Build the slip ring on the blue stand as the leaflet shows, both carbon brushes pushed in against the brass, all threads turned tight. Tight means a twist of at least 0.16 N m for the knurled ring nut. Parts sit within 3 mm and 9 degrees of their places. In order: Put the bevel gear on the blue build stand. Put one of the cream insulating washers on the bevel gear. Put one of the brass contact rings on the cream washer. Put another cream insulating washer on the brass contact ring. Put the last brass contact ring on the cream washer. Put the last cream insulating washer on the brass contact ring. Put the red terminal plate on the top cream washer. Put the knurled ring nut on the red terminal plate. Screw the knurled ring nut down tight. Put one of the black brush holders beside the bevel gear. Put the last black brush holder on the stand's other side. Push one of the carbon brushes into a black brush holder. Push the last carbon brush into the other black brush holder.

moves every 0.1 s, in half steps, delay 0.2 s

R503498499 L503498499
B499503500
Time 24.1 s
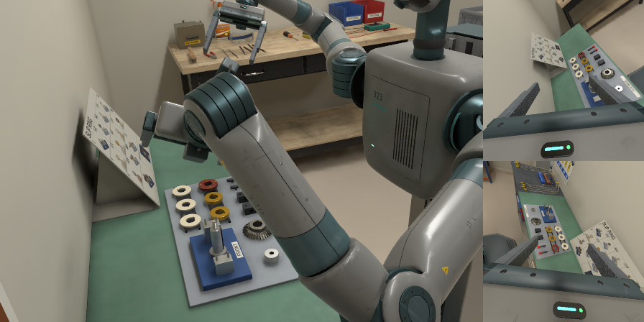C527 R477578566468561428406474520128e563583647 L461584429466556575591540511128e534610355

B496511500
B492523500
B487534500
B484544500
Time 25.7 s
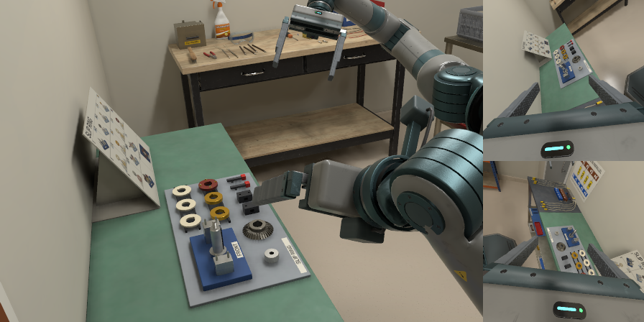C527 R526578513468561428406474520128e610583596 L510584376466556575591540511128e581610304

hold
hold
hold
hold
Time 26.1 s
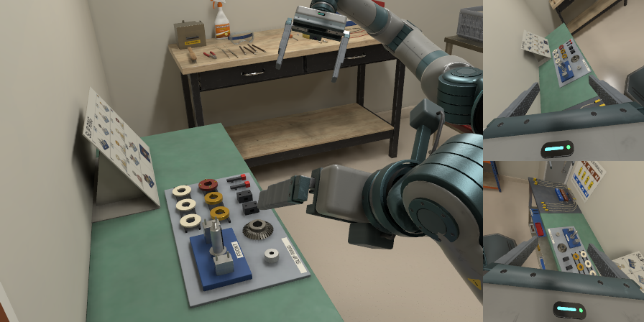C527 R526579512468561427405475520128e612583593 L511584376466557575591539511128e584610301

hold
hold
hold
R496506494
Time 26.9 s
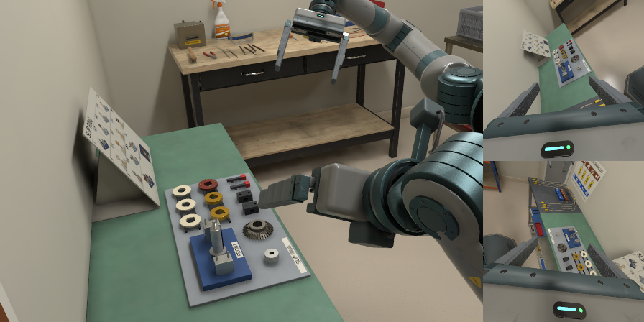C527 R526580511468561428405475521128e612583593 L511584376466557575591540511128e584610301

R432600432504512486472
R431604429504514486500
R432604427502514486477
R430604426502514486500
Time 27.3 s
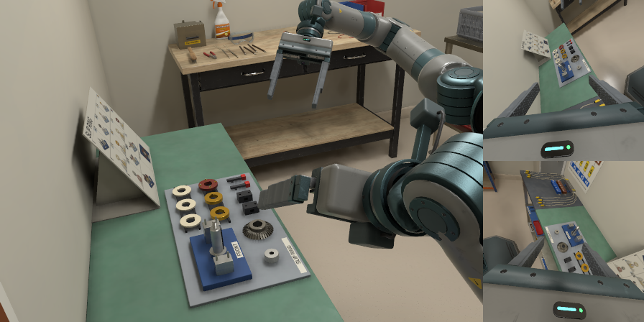C527 R515595501469565431405482526098e604580593 L511584375466557575591540511128e584610301

R431604425503514484481
R430604426503514484500
R430604426502514486500
R433602430501512487500
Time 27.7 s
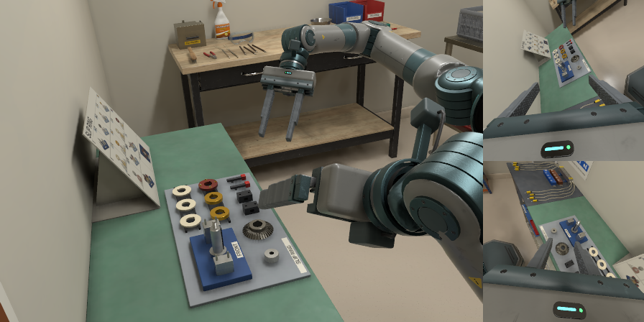C527 R503612489470569434406491533056e588580590 L511584375466557575591540511128e584610301

R440598435501512487500
R454586451
R469570466502506495500
R486546483
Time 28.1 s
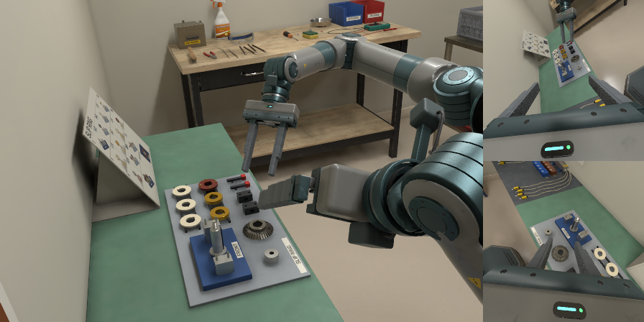C527 R491631477472572437408499539056e566588583 L511584375466557575591539511128e584610301

R495526491501502498500
R501512498
hold
hold
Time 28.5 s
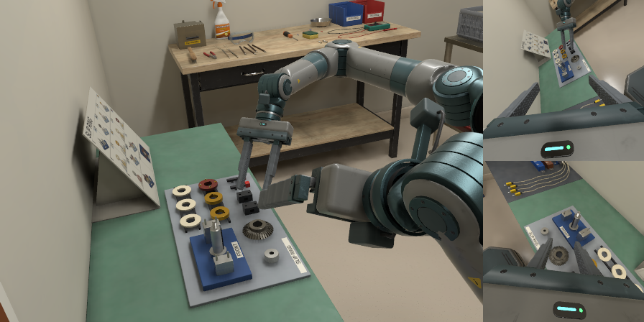C527 R489638475472573438409500541056e563590582 L511584375466557575591540511128e584610301

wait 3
R505496498
R505494498
hold
hold
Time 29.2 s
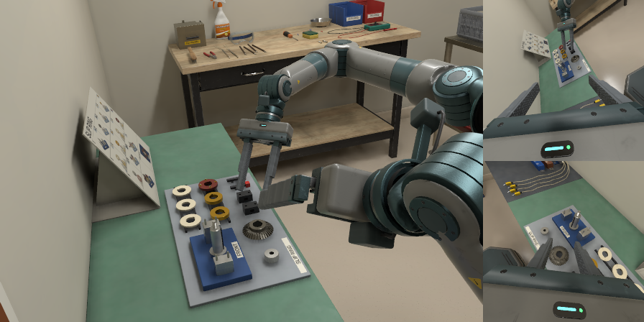C527 R489638475472573438409500541056e563590582 L511584375466557575591540511128e584610301

hold
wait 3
R503508497
R504520495
R505538494
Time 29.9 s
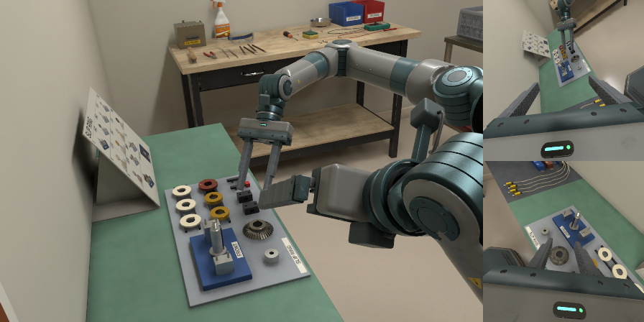C527 R489638475472573438409500541056e563590582 L511584375466557575591540511128e584610301

R505552494
R507562494
R505566494
R505566494
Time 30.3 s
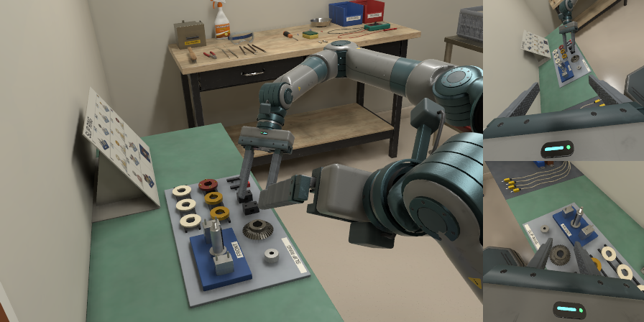C527 R490646474473573438409500541056e563591582 L511584375466557575591540511128e584610301

R504564495
R503558497
R504550500
R503534499
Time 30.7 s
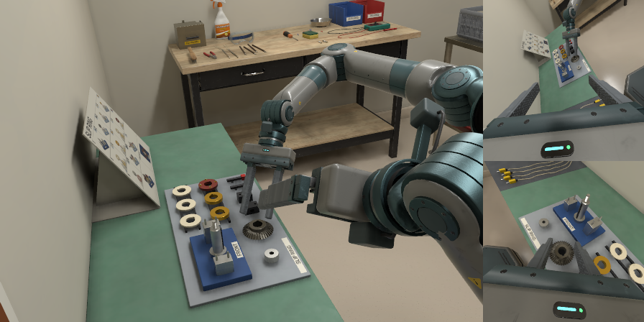C527 R490655473473573438409500541056e562593581 L511584375466557575591540511128e584610301

R503520499
hold
hold
hold
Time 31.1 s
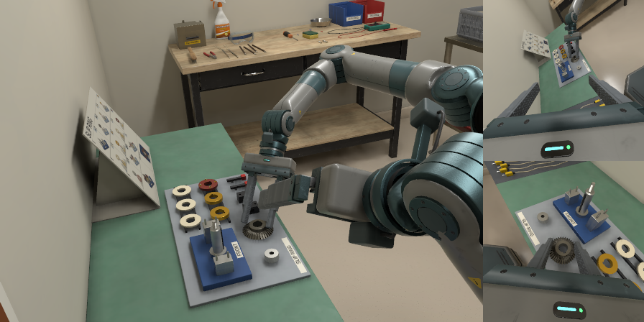C527 R490661473472573438409500541056e561594581 L511584375466557575591540511128e584610301

R503498499499498502490
hold
hold
hold
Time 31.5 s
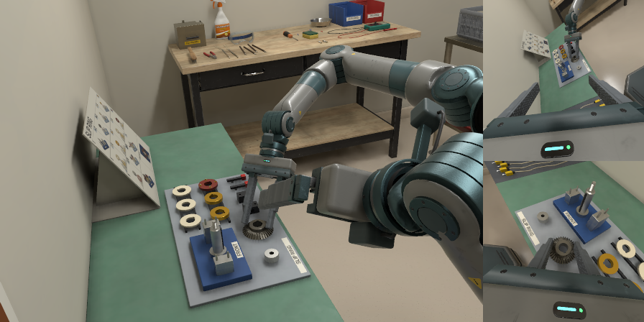C527 R490662473472573437408500540046e561595581 L511584375466557575591540511128e584610301

hold
R502496501502500501489
hold
hold
hold
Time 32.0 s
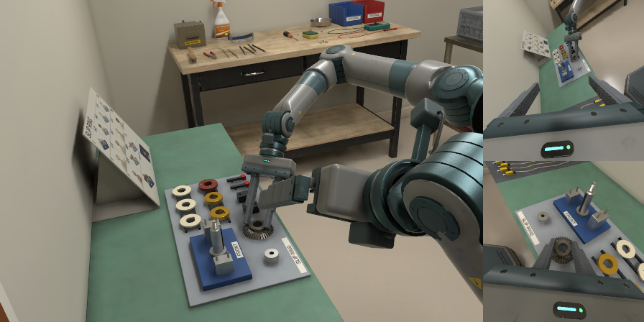C527 R490662473473573437408500540042e561594581 L511584375466557575591540511128e584610301

R503498499500500500500
R503498499500500500490
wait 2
R496476494500510500500
R489456486500520500500
R475430473500534500500
R466414463500546500500
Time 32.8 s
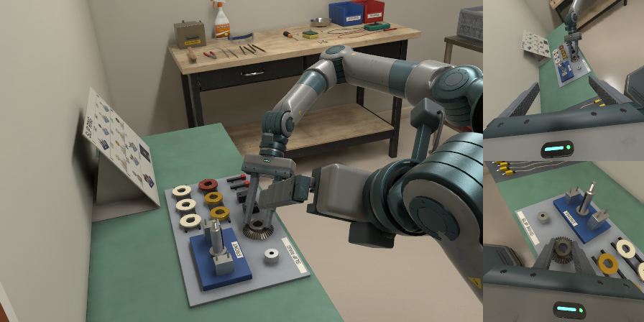C527 R490661473472573438409500541042e561595581 L511584375466557575591540511128e584610301

R456402456500558500500e437514460
R448390450499572502500e410520437
R441386447499582502500e381530408
R437394445498588504500e361534377
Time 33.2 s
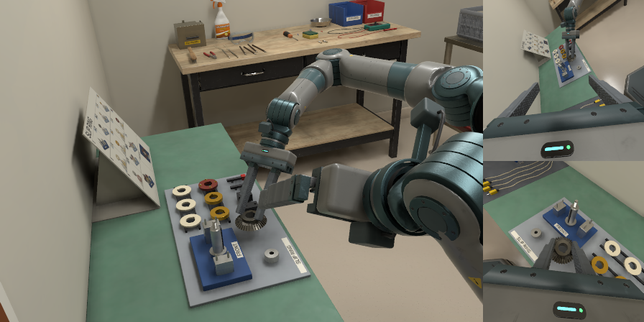C527 R484648468457574449423500564042e552597575 L511584375466557575591540511128e584610301

R440416444498588504500e352530349
R442448445498588504500
R449472448499584502500
R459486455499574502500
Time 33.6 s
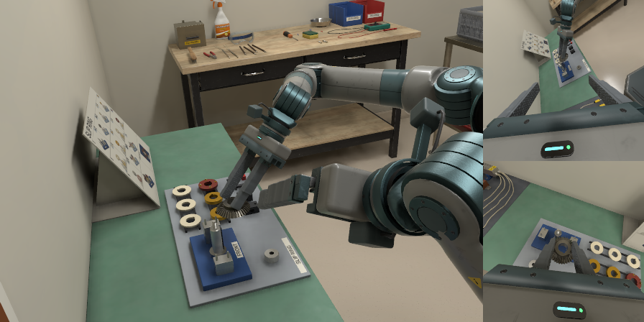C527 R473632459437574475462500592042e529602554 L511584375466557575591540511128e584610301

R470500464499558502500e431502372
R484520477499538502500e462494425
R494534489e484498464
R502536496
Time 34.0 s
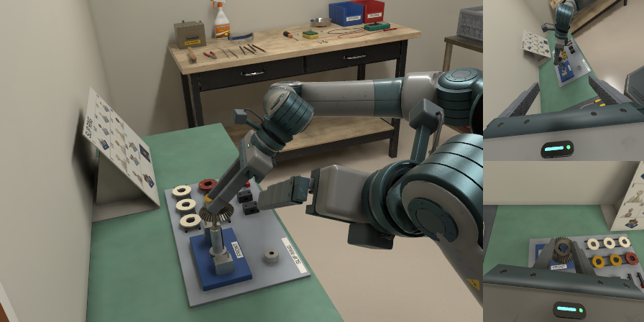C527 R466630452432573499498500600042e517603535 L511584375466557575591539511128e584610301

R502526501
R502514501
hold
hold
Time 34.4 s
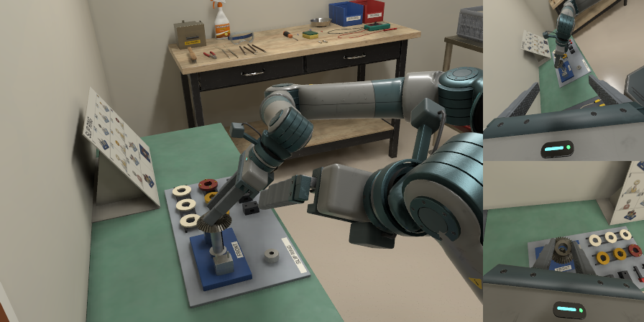C527 R465636451432573504507500600042e515604531 L511584375466557575591540511128e584610301

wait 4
R504496500502500501500
R504498500
R504502500
R504506500
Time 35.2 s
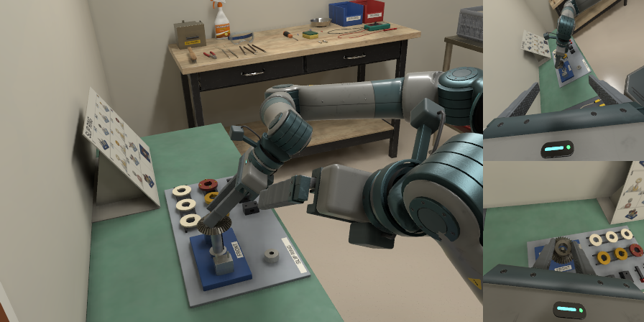C527 R465637451432573504507500600042e516604531 L511584375466556575591540511128e584610301

R504510500
R503510499
R503510499
R503510499
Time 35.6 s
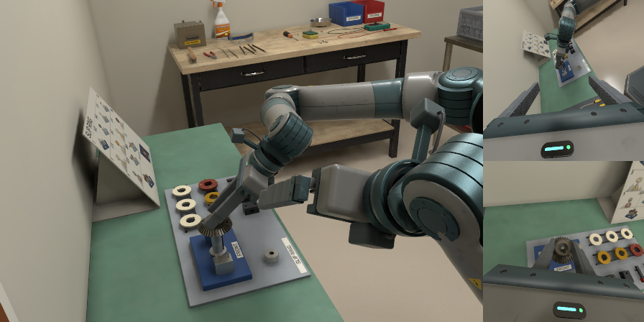C527 R465638451432573505507500600042e516605531 L511584375466556575591540511128e584610301

R504510500
R504512500
R504512500
R504512500
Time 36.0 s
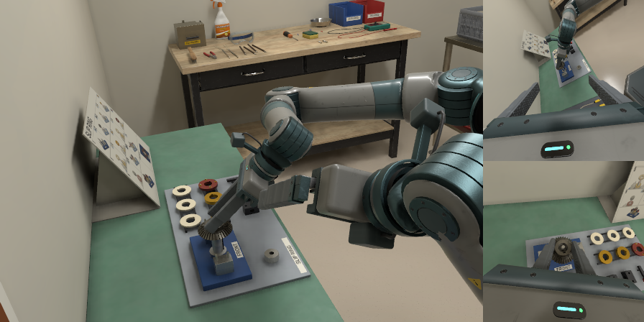C527 R465641451432573505507500600042e516606531 L511584375466556575591540511128e584610301

R504510500
R504510502
R504510502
R504512500
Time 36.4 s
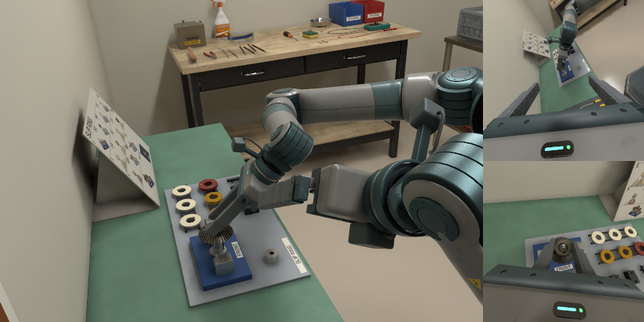C527 R465644451432573505507500600042e516608532 L511584375466556575591540511128e584610301

R504512500
R504512500
R504510500
R504510500
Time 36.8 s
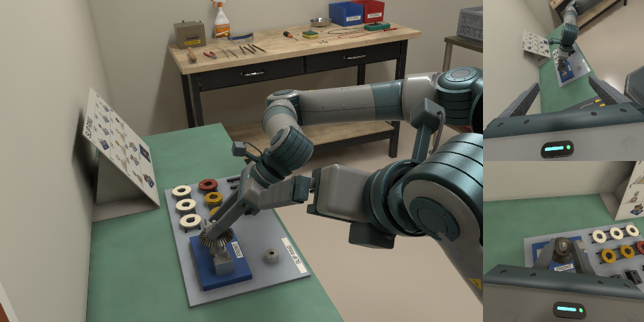C527 R465646451432573505507500600042e517609532 L511584375466556575591540511128e584610301

R504510500
R504510500
R504510500
R504510500
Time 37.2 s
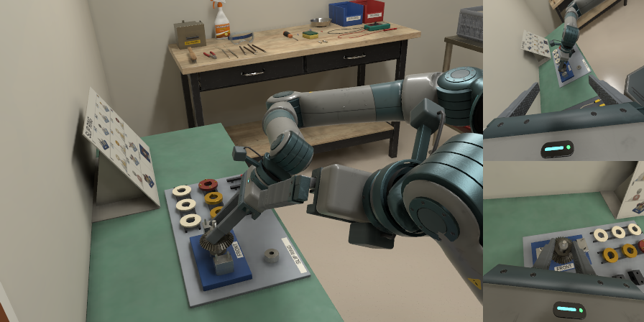C527 R465648451432573505507500600042e517610532 L511584375466556575591540511128e584610301

R504510500
R504510500
R504510500
R504510500
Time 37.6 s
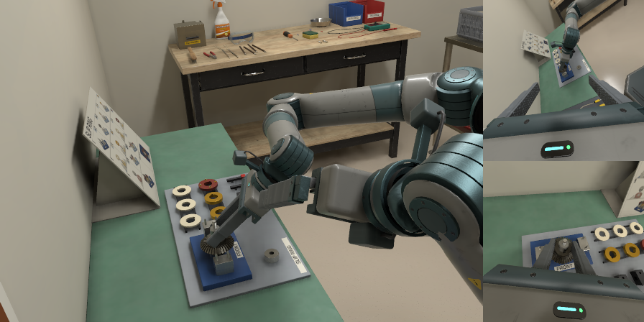C527 R465651451432573505507500600042e517611532 L511584375466556575591540511128e584610301

R504510500
R504510500
R504508500
R504504500
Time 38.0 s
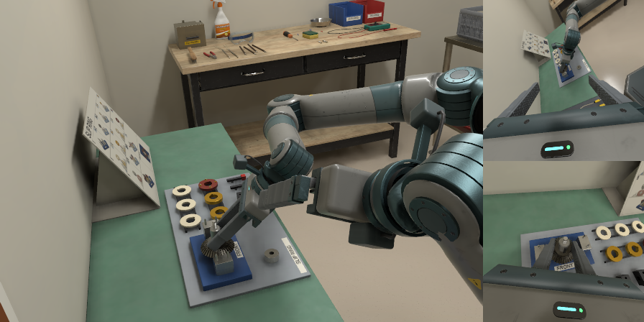C527 R465653451432573505507500600042e518613532 L511584375466556575591540511128e584610301

hold
R504498500
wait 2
R504500500501500498510
R504500500501500498508
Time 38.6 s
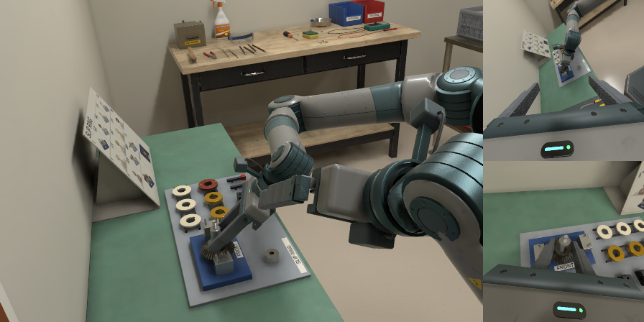C527 R465654451432573505507500600042e518613532 L511584375466556575591540511128e584610301

hold
hold
hold
hold
R502482501
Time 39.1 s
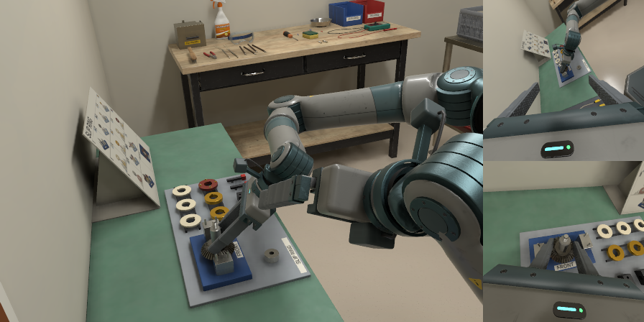C527 R465655451432573505507499600050e518613532 L511584375466556575591540511128e584610301

R502464501
R502436501e491466496
R499414506e490454498
R490404526499504502500
R481410551499508502500
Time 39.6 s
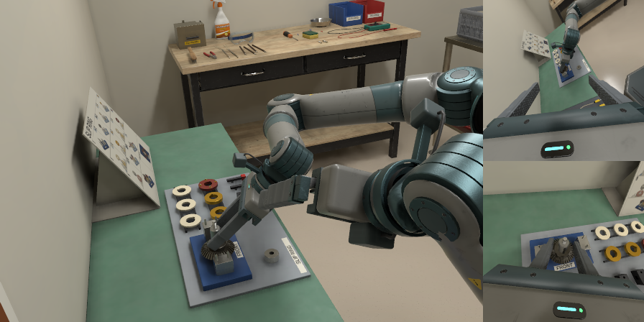C527 R465649451432573505506499600050e517609532 L511584375466556575591540511128e584610301

R469436578499512502500
R461460601501514503506
R455480613501516503500
R453490617500516504506
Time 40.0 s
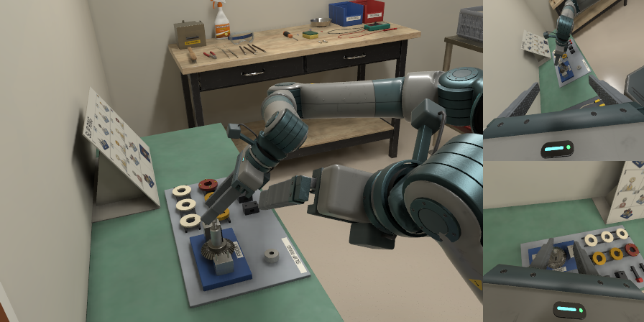C527 R462636458432573507510500600050e518603536 L511584375466556575591540511128e584610301

R452496619500516504500e543488566
R453504617500516504505e546490567
R452524619500516504500e544496558
R453548617500516504500e544504553
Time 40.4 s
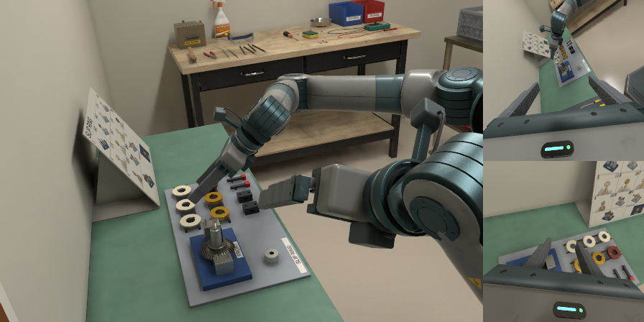C527 R455634477432572513519500598062e525601548 L511584375466556575591540511128e584610301

R456572612501516503500
R461580599501514503500
R472576575501510503500
R484562550501506503500
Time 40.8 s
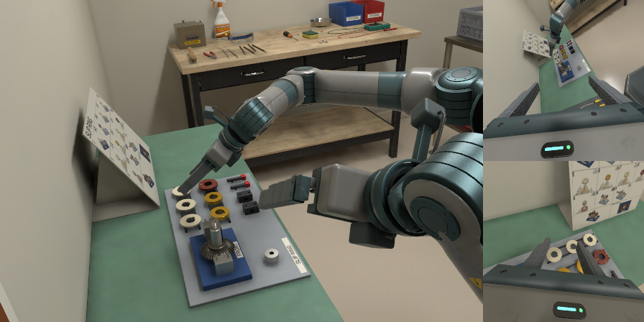C527 R446641496432571519528500596067e533601558 L511584375466556575591540511128e584610301

R493540525
R498522510
R502510501
R503502499
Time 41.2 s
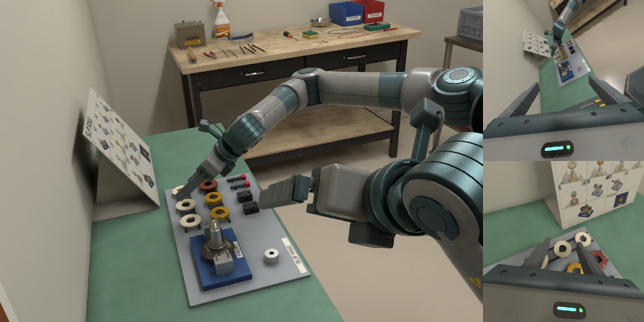C527 R442653507432570523532500595067e537604561 L511584375466557575591540511128e584610301

hold
hold
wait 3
R498508499
R495522502
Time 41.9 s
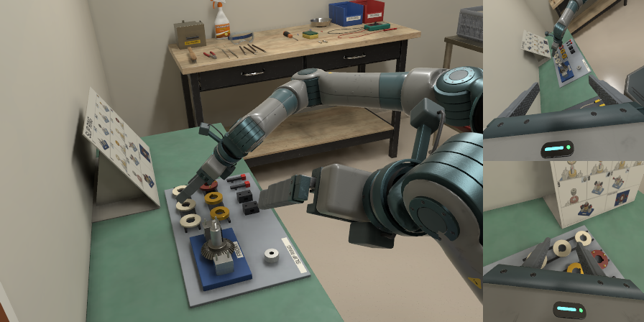C527 R442654507432570523532500595067e537604561 L511584375466557575591540511128e584610301

R489538504
R488544503
R489538504
R493524501
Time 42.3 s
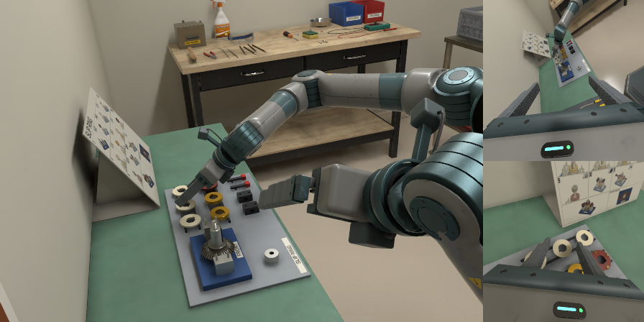C527 R441658507432570523532500595067e537605561 L511584375466557575591540511128e584610301

hold
hold
hold
R503496499500500500490
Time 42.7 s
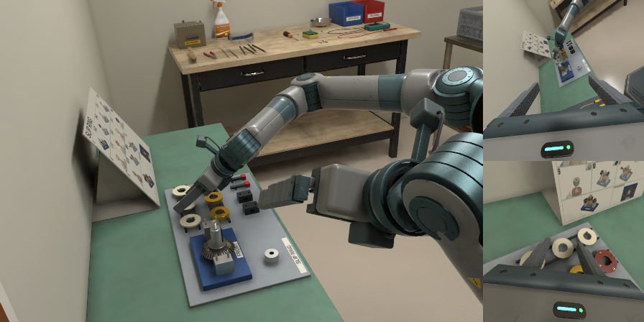C527 R439663508432570523532500595067e536607560 L511584375466557575591540511128e584610301

hold
hold
hold
R503498499500500500489
hold
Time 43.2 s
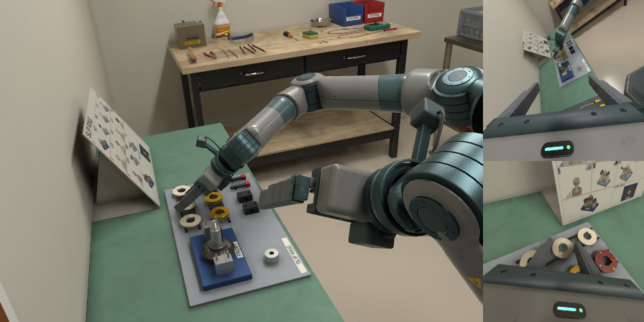C527 R439663508432570523532500595057e536608560 L511584375466557575591540511128e584610301

hold
hold
R507478484500492500500
R516454465500480500490
R531418428500458500500
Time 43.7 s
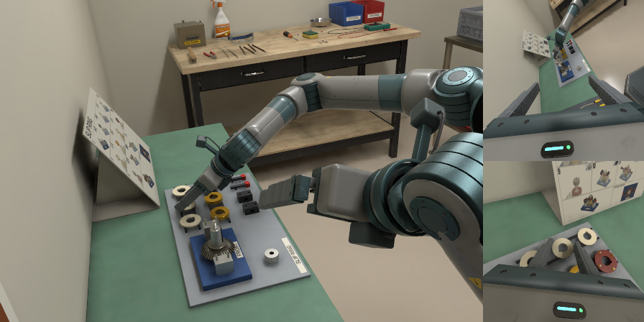C527 R439663507432570522531500595054e536607560 L511584375466557575591540511128e584610301

R546396396500438500500
R557380370500424500500e514454522
R563380357500416500500
R567400353499414502500
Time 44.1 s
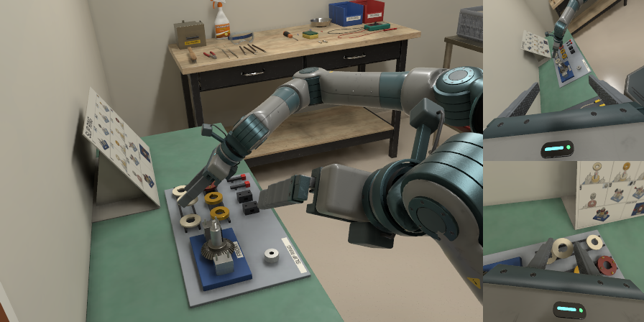C527 R444651496429570506508500600054e538604563 L511584375466556575591540511128e584610301

R569424354497412501500
R574456353497412501500
R574476358498414499500
R567490372497422501500
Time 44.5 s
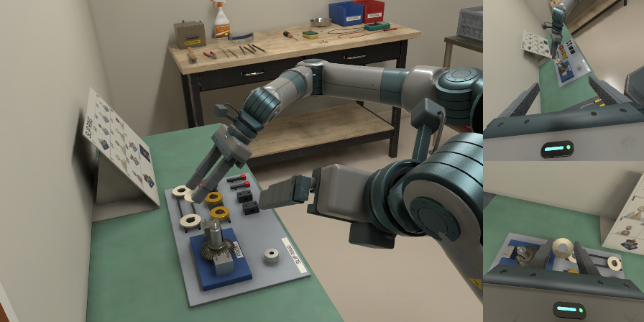C527 R456635469436570469456500590054e539598565 L511584375466556575591540511128e584610301

R557498394497436501500e478502477
R539516430497456501500
R523530460500476500500
R512534483
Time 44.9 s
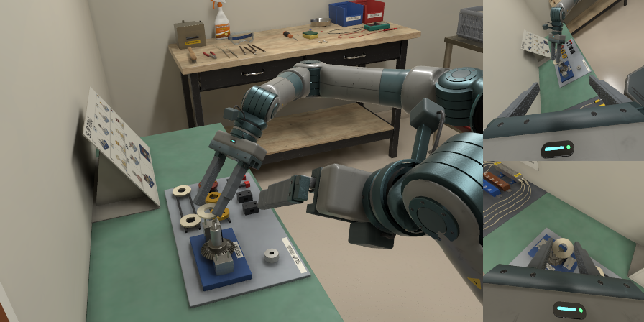C527 R464634452451570448427500568054e537598563 L511584375466557575591540511128e584610301

R507528494500496500500
R503516499
hold
hold
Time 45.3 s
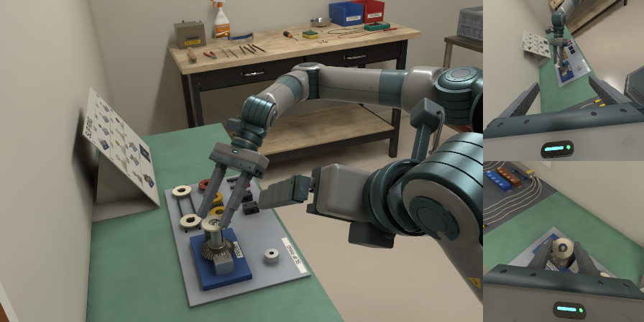C527 R466640449455569444422500563054e536600562 L511584375466557575591540511128e584610301

R503498499
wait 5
R503498499
R504500500
R504504500
R504508500
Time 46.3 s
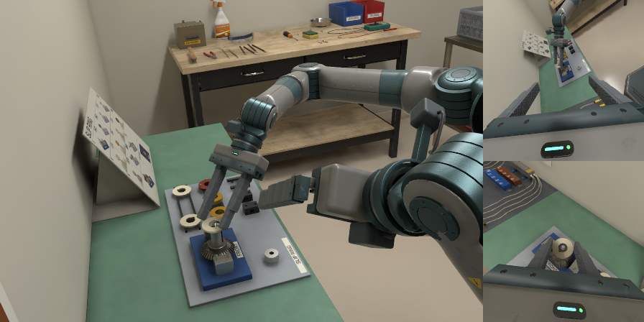C527 R466640449455569444422500563054e536600562 L511584375466557575591540511128e584610301

R503510499
R503510499
R503512499
R503512499
